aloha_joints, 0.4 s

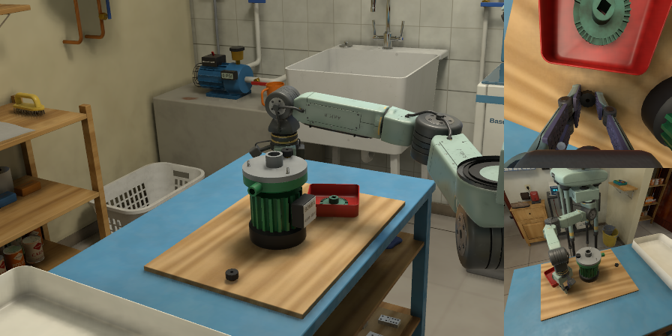R joints 70 95 -84 70 -87 97 -23, 739 -361 32, 0 0 -100, -39 92 0, 23. Torso joints 582. Base. Camera 170 943 676, 42 -83 -37, -90 -43 -6
[1.226, 1.653, -1.474, 1.216, -1.526, 1.686, -0.404, 0.20, 0.582, 0.000, 0.000, 0.000]

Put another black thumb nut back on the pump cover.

[1.221, 1.676, -1.460, 1.205, -1.511, 1.707, -0.408, 0.15, 0.582, 0.000, 0.000, 0.000]
